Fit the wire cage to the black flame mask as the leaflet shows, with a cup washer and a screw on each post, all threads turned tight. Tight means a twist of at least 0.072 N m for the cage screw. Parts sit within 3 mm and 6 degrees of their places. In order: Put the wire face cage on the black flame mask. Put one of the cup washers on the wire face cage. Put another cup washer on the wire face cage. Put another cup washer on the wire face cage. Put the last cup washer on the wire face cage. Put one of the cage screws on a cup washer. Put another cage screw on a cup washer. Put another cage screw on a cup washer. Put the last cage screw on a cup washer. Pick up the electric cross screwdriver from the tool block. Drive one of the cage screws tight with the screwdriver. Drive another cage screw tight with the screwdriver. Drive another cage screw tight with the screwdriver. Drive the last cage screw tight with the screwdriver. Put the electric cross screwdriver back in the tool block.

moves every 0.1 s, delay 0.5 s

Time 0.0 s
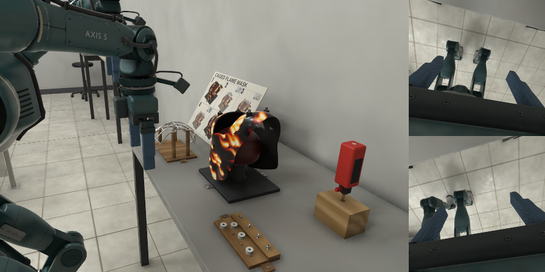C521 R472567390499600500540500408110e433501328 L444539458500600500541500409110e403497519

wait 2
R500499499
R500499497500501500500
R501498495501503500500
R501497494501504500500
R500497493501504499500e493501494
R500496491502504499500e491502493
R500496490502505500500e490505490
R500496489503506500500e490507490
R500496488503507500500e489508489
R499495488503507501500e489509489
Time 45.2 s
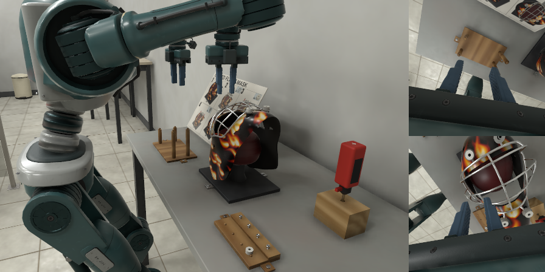C521 R520550458501600501599499515025e525493383 L479559543500600500559500420046e413505580

R507523447499505500500
R507526449499505500500e471517456
R506528450499505500500e469517461
R506532453499505500500e469517466
R506535455500506500500e469516472
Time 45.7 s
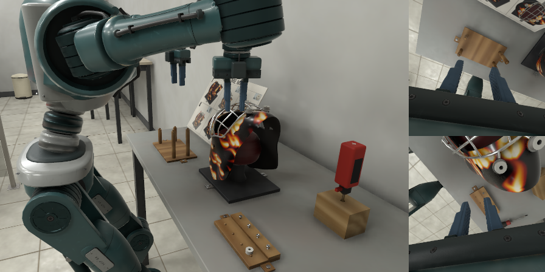C521 R524557429500600501600500505025e516501354 L479559543500600500559500420046e413505580

R506539458500506500500
R505542462500505500500
R504545467499505500500
R504548471499505500500
R503549478500505500500
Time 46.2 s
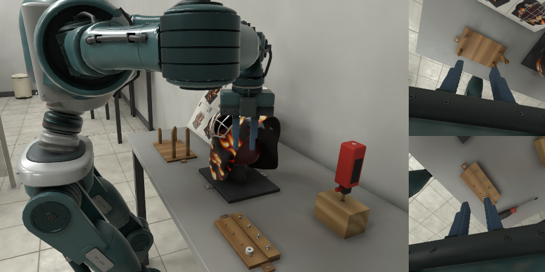C521 R527573403500600501600500495025e499510333 L479559543500600500559500420046e413505580

R502548485500505499500
R502540492500504499500
R501530496500503500500
R500516499
hold
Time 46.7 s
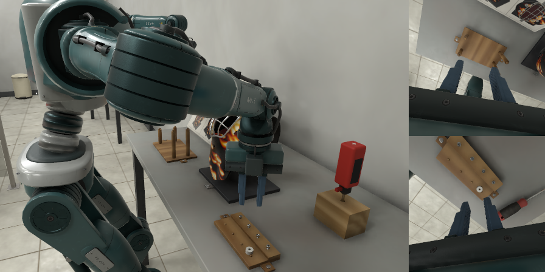C521 R529598386500600500599501485025e491516327 L479559544500600500559500420046e413505580

R500500500
hold
R500501500
R500508500
R501516500e509501506
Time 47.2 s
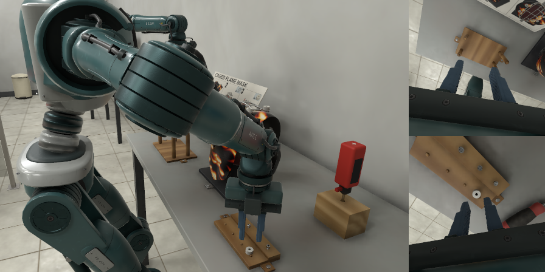C521 R529611384500600500598500481025e493519329 L479559544500600500559500420046e413505580

R501518501
R501515501
R499513500
R500510499
R500505500
hold
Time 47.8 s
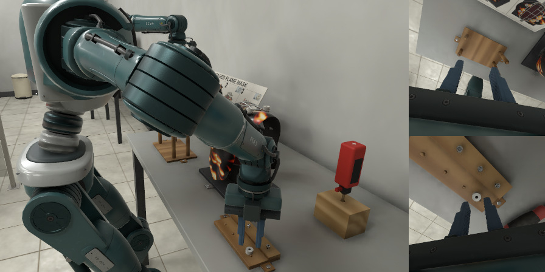C521 R530616384500600500598500480025e496520331 L479559543500600500559500420046e413506580

hold
R500500500500500500475
hold
hold
hold
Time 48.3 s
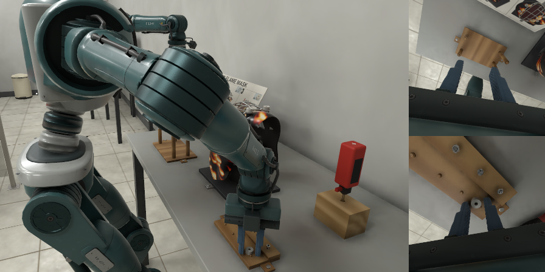C521 R529621384500600500598500480025e498521332 L479559544500600500559500420046e413506580

R500498500
R500492500
R500479501500499500500
R500461502500497500500
R500448505500496500500
R500444510500496500500
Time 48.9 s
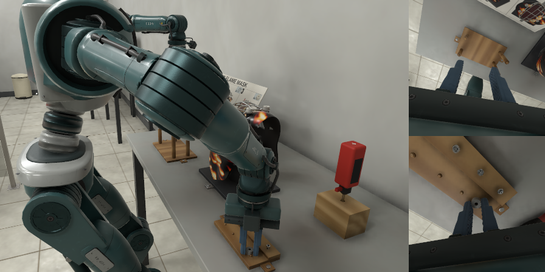C521 R529621384500600500598500480016e498521332 L479559544500600500559500420046e413506580

R500445515499495500500
R500446519499495501500
R500449524500495501500
R501452530500495500500e518484513
R501454535500495500500e525481519
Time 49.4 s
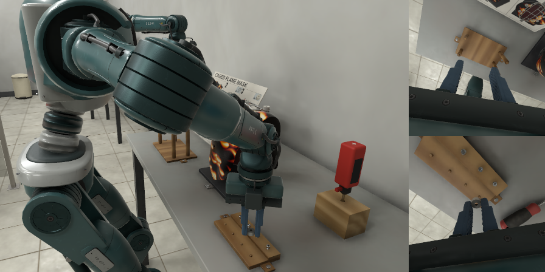C521 R529602385501600501599500485016e491517327 L479559543500600500559500420046e413506580

R501457539500495500500
R501462542500495501500
R501466545500495501500
R501469549500495500500
R500473551500496500500
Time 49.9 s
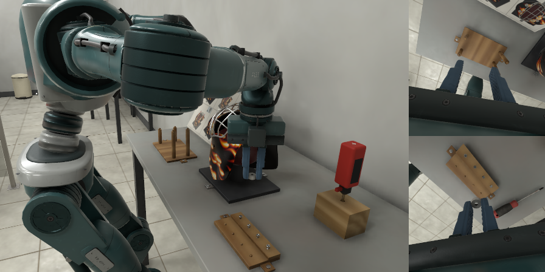C521 R530575398501600500600499494016e498510332 L479559543500600500559500420046e413505580

R500478552501496500500
R501482554501495500500e522482548
R502485555501495500500
R502489556500495500500
R501494557500495500500
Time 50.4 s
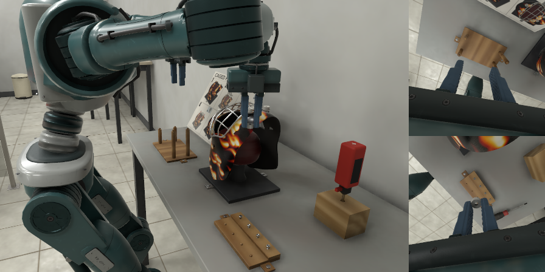C521 R530557419500600500600500503016e511502347 L479559543500600500559500420046e413506580

R501497557501495499500e508494555
R501502557501495499500
R502507556501495499500
R502514553500495500500
R502522547500495500500
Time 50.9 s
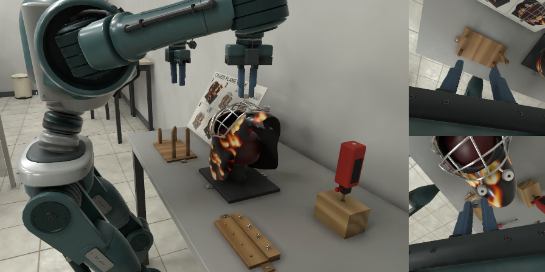C521 R531547451499600499599501512016e524493380 L479559544500600500559500420046e413505580

R501527537501496499500e496513536
R502527522501497499500
R502521509501498499500
R501511502
R501503500
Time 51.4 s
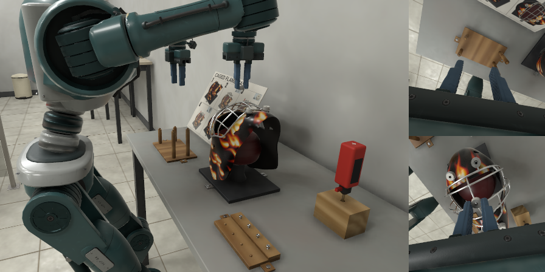C521 R532551481499600499598501521016e525496409 L479559544500600500559500420046e413505580

hold
hold
hold
R500507499
R500513499
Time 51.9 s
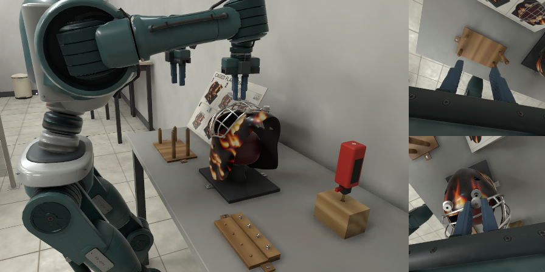C521 R532561489500600500597500525016e524500415 L479559543500600500559500420046e413506580

R500514499
R500510500
R500506500
hold
hold
hold
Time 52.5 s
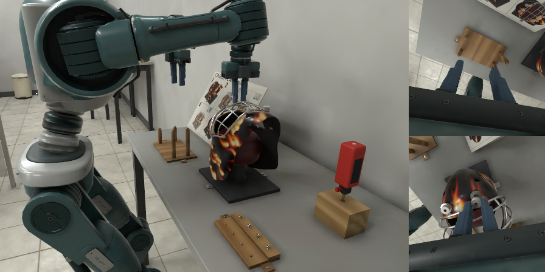C521 R532565489500600500597500525016e525503415 L479559544500600500559500420046e413506580

R500500500
R500501500
R500503500
R500504500
R500504500
R500504500
hold
R500501500
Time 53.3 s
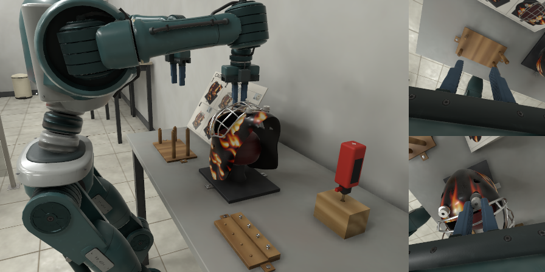C521 R532567489500600500597500525016e525504415 L479559544500600500559500420046e413506580

hold
hold
R500501500500500500510
R500501500500500500505
hold
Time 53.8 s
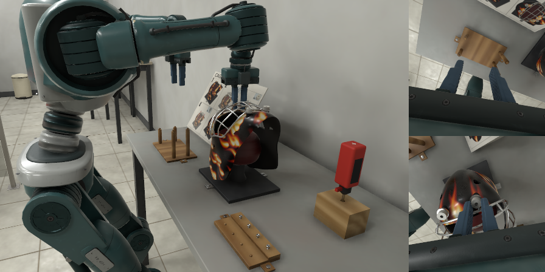C521 R532568489500600500597500525016e525505415 L479559543500600500559500420046e413506580

hold
R500496500
R500491500
R500479495500504500500e499485495
R500464487500510500500
R499457476500515500500
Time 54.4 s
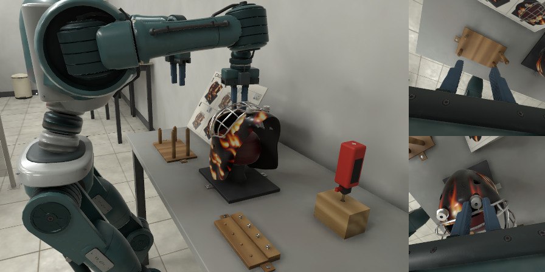C521 R532569489500600500597500525021e525505415 L479559543500600500559500420046e413506580

R498460465500517501500
R498468456500517501500
R498477451500517500500e499484452
R497485448500517500500e496487450
R497492446500517501500
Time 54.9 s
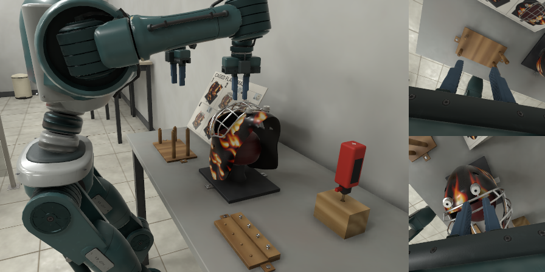C521 R532555484501600500599499513021e525497409 L479559544500600500559500420046e413506580

R498501446499517501500
R498510446499516501500
R498519449500516500500
R498526452500517500500e486514455
R498533457499517501500e486516461
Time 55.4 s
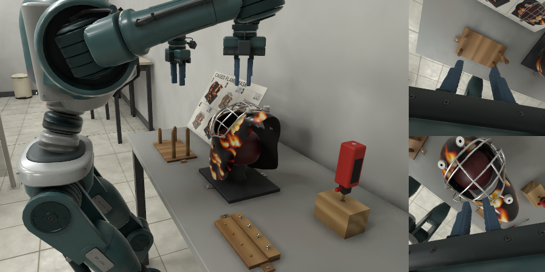C521 R530543458501600501598500481021e524490383 L479559544500600500559500420046e413505580

R498539462499517501500e486518465
R498544468500517500500e487520471
R499547473500516500500e490521479
R499550478500516500500e493522486
R499552482500517500500e495520490
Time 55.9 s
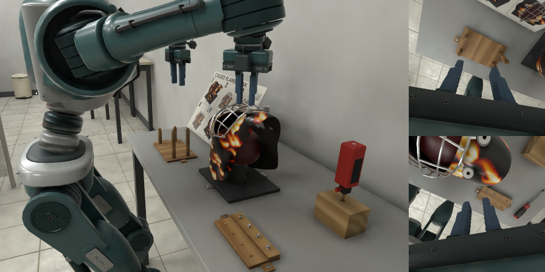C521 R529554431500600500588500452021e517497357 L479559543500600500559500420046e413505580

R499553486500517500500
R500553490500516500500
R500551493500515500500
R500548495500515500500
R500541497500513499500e505514507
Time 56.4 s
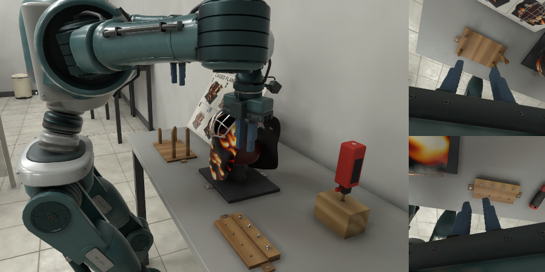C521 R528580418500600500568500427021e512508347 L479559544500600500559500420046e413505580

R500532498500510499500
R500520500501506500500
hold
hold
hold
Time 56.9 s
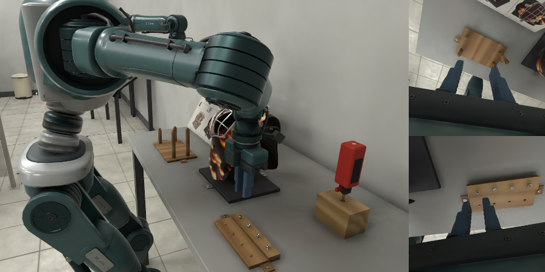C521 R528606414500600499545500411021e514518349 L479559543500600500559500420046e413505580

hold
R500507499
R499514499
R498515499
R499512500
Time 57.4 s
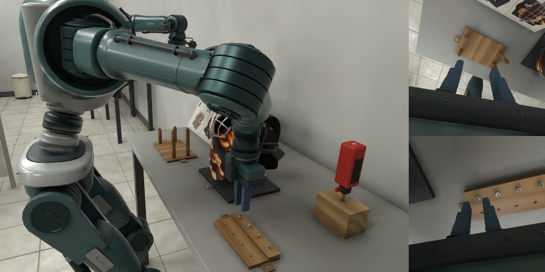C521 R528612414500600500540500408021e514520350 L479559544500600500559500420046e413505580

R500510500
R500508500
hold
hold
hold
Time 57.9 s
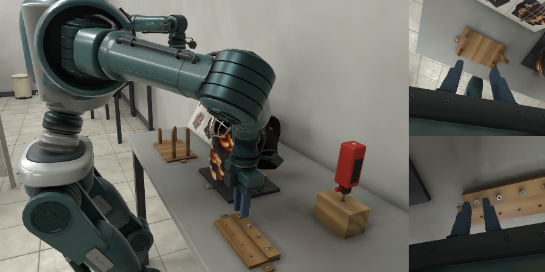C521 R528617413500600500540500408021e515523351 L479559543500600500559500420046e413505580

R500500500500500500479
hold
hold
hold
hold
hold
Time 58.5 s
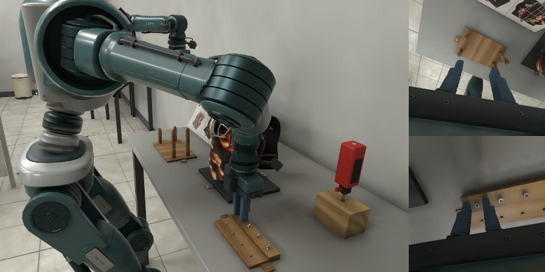C521 R528619413500600500540500408021e515524351 L479559544500600500559500420046e413505580

R500497500
R500491499
R500477500
R500459501
R500446503e494476489
R500443504e495475492 Le500500500
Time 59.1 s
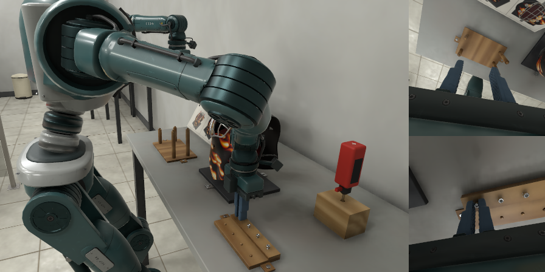C521 R528619414500600500540500408008e515524351 L479559544500600500559500420046e413505580

R500443505499500500500e496476495
R499444507
R500443510
R500444513
R501445517
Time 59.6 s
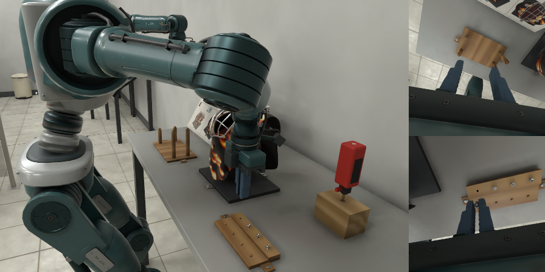C521 R528597414500600501540501409008e512514346 L479559544500600500559500420046e413505580

R501447521e508476517
R501449526e510474523
R502453531e511474528
R502459538
R502465545500499500500
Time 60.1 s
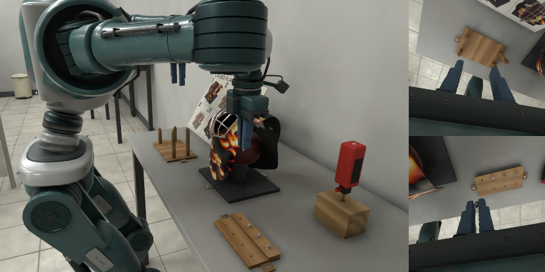C521 R528567420500600500541500409008e512504347 L479559543500600500559500420046e413505580

R502475550
R502486554
R503496556e510491553
R503505556e507496553
R503514555e505503552
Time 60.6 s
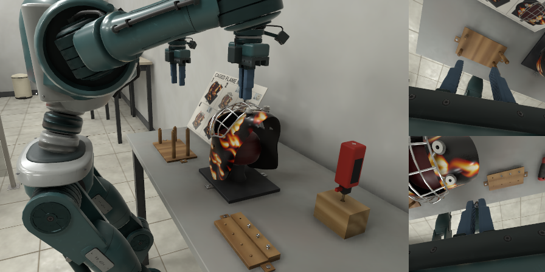C521 R529543438500600499541499409008e519491365 L479559543500600500559500420046e413505580

R503522553e503510551
R503527550e501515548
R503531545501499499500e499518543
R503531535e498517534
R503528523e498514523
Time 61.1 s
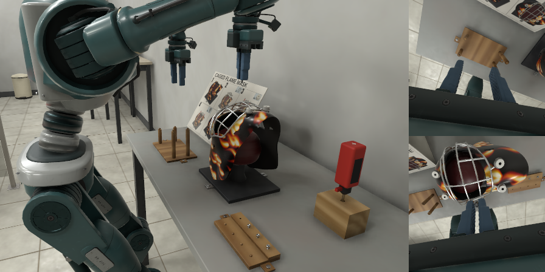C521 R530540465499600499542499409008e523487388 L479559544500600500559500420046e414505580

R502520512
R501509504
hold
hold
hold
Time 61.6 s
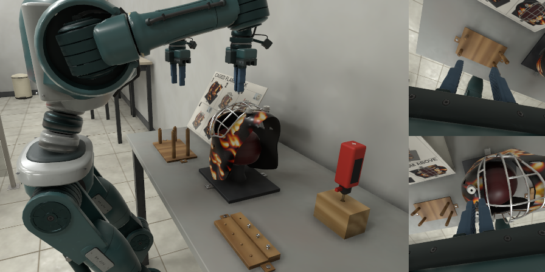C521 R531555488500600499542499409008e523494413 L479559544500600500559500420046e413505580

R501508500
R501514500
R500515500
R499511500
R500507500
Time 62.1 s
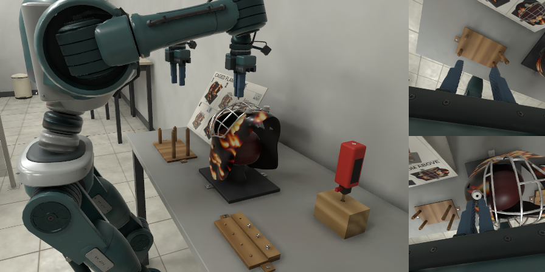C521 R532558490500600500542500409008e523496416 L479559544500600500559500420046e413505580

hold
hold
hold
hold
R500501499
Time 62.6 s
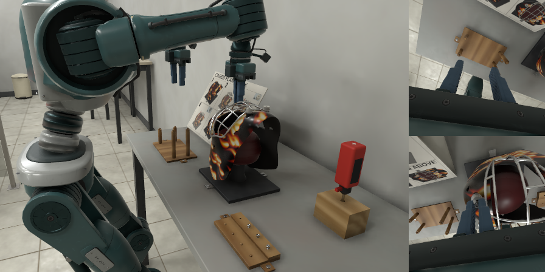C521 R532564490500600500542500409008e524499416 L479559544500600500559500420046e413505580

R500502499
R500503500
R500504500
R499505500
R499504500
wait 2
R500501499500500500510
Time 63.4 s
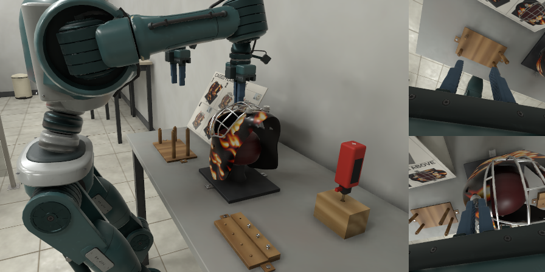C521 R532566490500600500542500409008e524500416 L479559543500600500559500420046e413505580

R500501499500500500509
R500501500
hold
R500497500
R500491500
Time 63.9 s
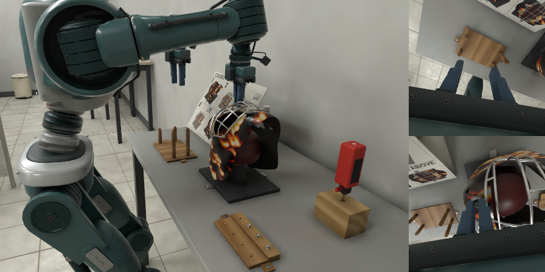C521 R532566490500600500542500409008e524501416 L479559544500600500559500420046e413505580

R500479495
R500464485e500480484
R500459471e501475471
R500466459e502479459
R500476451e502487452
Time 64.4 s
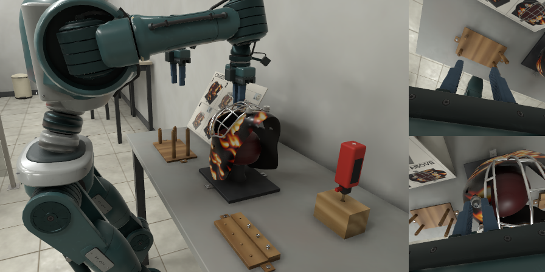C521 R532566490500600500542500409017e524500416 L479559544500600500559500420046e413505580

R500484447499501501500e500493448
R501491445e497496447
R501497444e494500446
R500504443e491504445
R500511444
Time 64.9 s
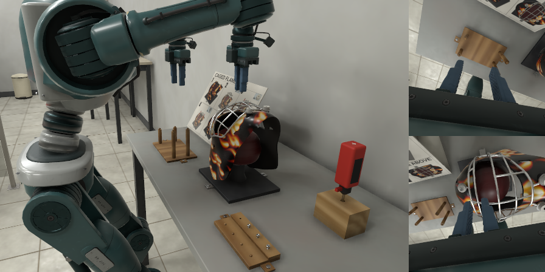C521 R532549476501600501542500409017e525490398 L479559544500600500559500420046e413505580

R500518446
R500524449
R501529452
R501534455
R500540460
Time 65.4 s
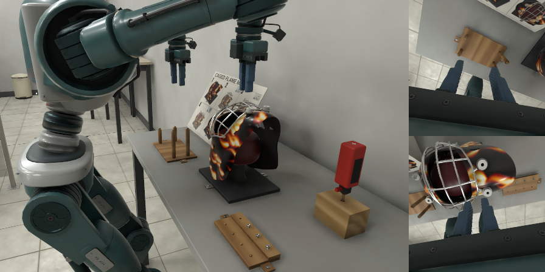C521 R532547447500600500541500409017e521491369 L479559544500600500559500420046e413505580

R500544466e483519473
R500547471e486517480
R500549476e490517487
R500552480e494516492
R501553484500501500500
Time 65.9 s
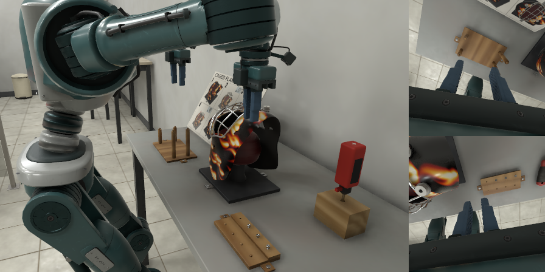C521 R532562421500600500541500409017e512503347 L479559543500600500559500420046e413505580

R501552489
R500550493
R500543496
R500533498
R500520499
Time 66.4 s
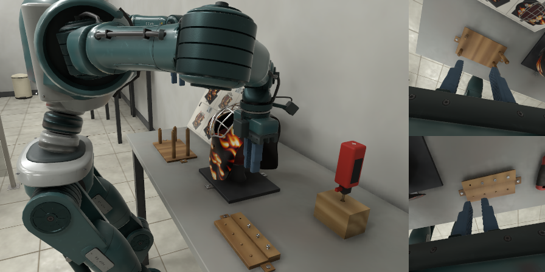C521 R532588407500600500541500409017e507512340 L479559544500600500559500420046e413505580

R500508500
R500501501
hold
hold
hold
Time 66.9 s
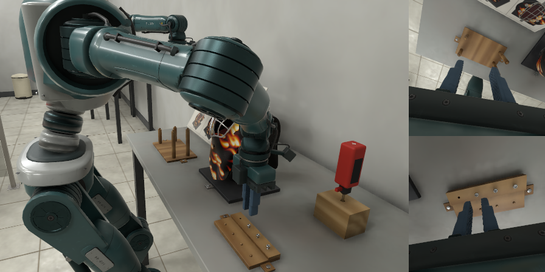C521 R532611404500600500540500409017e509519343 L479559543500600500559500420046e413505580

R500507500
R500513500
R500515500
R500512500
R500509500e504501505
R500507500
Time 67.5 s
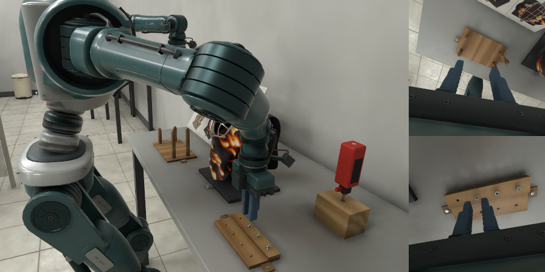C521 R532612404500600500540500409017e510520343 L479559544500600500559500420046e413505580

hold
R500501500
hold
hold
R500500500500500500483
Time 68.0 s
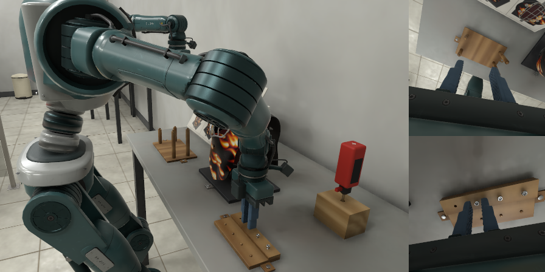C521 R532619404500600500540500408017e511522346 L479559543500600500559500420046e413506580

hold
hold
hold
hold
R500495500
R500486500
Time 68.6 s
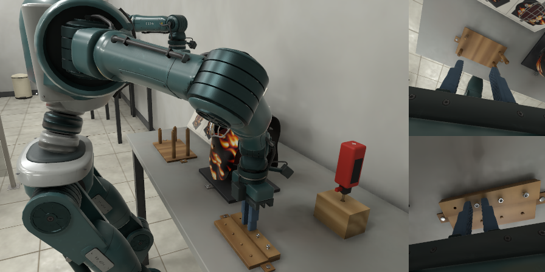C521 R532619404500600500540500408013e511522346 L479559544500600500559500420046e413506580

R500469501
R499455502
R499448505
R498447507e494481494 Le500499500
R498447510e498482499
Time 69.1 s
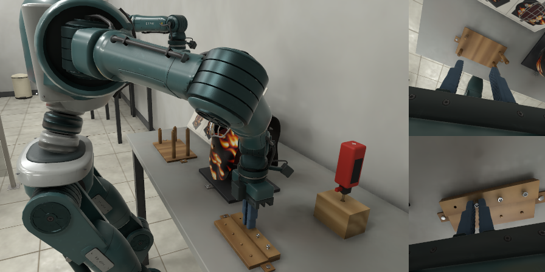C521 R532616404500600500540500408008e511521345 L479559543500600500559500420046e413506580

R497448513e500482500
R496450516e504483506
R496451520e508480512
R495454526e512482517
R494456530e514481521
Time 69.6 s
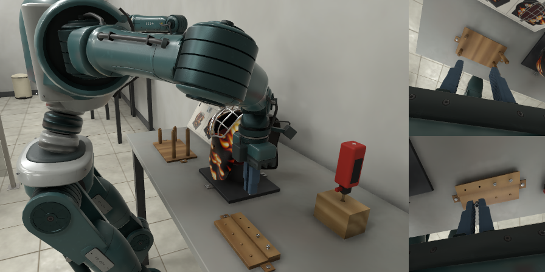C521 R531593407500600500541500409008e507514340 L479559543500600500559500420046e413505580

R493461534e516479527
R493465538500499500500
R492469543
R491475546
R491481549
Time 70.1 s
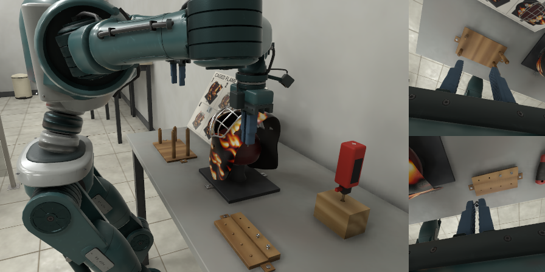C521 R529564419500600500541500409008e511502347 L479559544500600500559500420046e413505580

R490486551e512483548
R490493552
R490498552
R490505551
R490510550
